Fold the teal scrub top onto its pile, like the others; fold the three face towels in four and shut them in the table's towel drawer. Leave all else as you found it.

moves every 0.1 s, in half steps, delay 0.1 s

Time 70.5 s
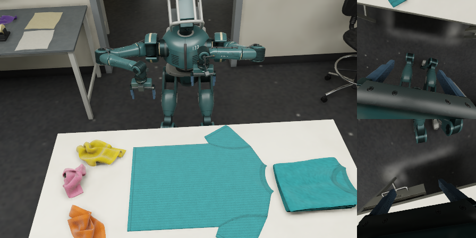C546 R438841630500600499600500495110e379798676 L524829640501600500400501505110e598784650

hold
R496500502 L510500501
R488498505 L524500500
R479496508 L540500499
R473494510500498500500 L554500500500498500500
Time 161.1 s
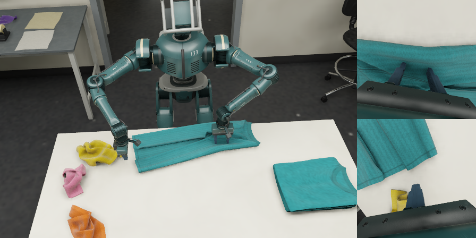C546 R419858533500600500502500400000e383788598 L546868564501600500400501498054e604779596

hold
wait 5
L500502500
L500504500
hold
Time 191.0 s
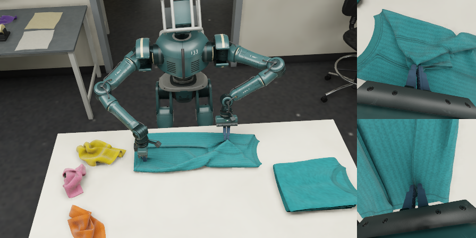C546 R443868538500600500502500400007e392792590 L551858561501591458400500497005e614776607

R500500496
hold
hold
R500500500500500500495
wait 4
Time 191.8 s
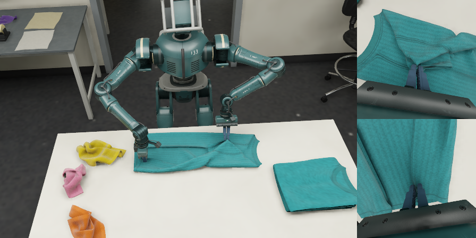C546 R443868537500600500502500400007e393792590 L551858561501591458400500497005e614776607

hold
hold
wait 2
R498488496
R495474490
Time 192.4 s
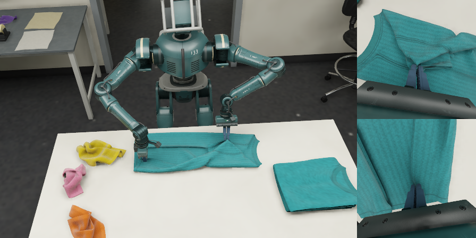C546 R443868537500600500502500400002e393792590 L551858561501591458400500497005e614776607

R495466488
R495468490
R496480494
R498492496
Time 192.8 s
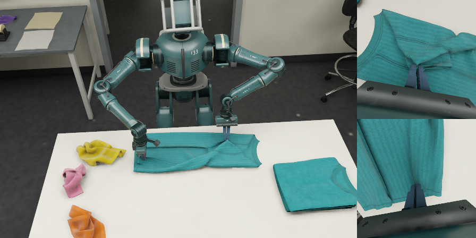C546 R441861535500600500502500400002e392790590 L551858561501591458400500497005e614776607

hold
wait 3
R498498500 L500496496502500500500
R496496498 L501492492
R494494498 L501490488502500500500
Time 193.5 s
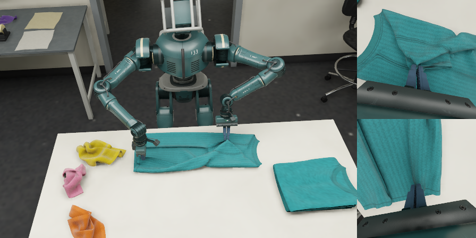C546 R441861534500600500502500400002e392790590 L551858561501591458400500497005e614776607

R494494498 L501488486504500500500
R492494495 L501484482504500500500
R492492495 L502482480504500500500
R490490495 L502480480506498500500
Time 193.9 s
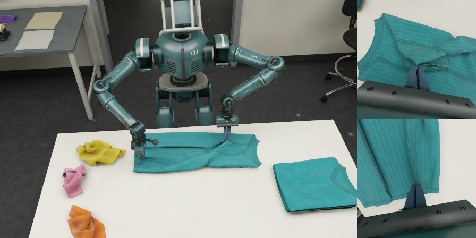C546 R440859534500600500502500400002e392789590 L552856558501592460400500497005e614774607

R490490495 L500478478506498500500
R488488493 L500476474506500500500
R486488493 L500474472508500501500
R486486493 L502474472508500501500
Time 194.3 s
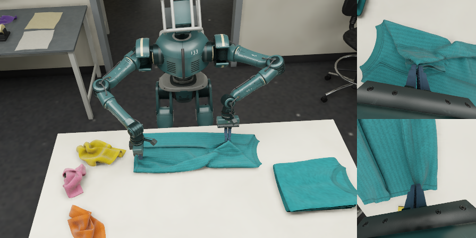C546 R438857533500600500502500400002e391788590 L552851553501593464400500497005e612772605

R486486493 L502474472506500500500
R487486491 L502474470506500500500
R487488491 L502474472508500499500e483480487
R488488493 L502474472508500499500
